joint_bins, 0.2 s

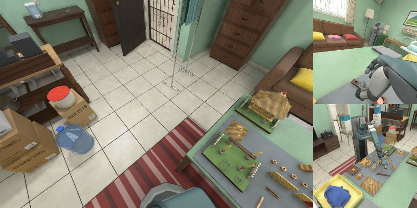R joints 7 62 65 5 37, 837 -67 107, 30 33 -90, 81 -59 5, 15, tips 17 25 106, 18 67 107, 6 44 73. Torso joints 655. Base. Head 72 54. Camera -37 242 803, 18 55 -81, 95 -32 0

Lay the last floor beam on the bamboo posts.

131 154 96 137 137 43 128 128 128 128 128 128 128 128 128 128 128 128 128 128 128
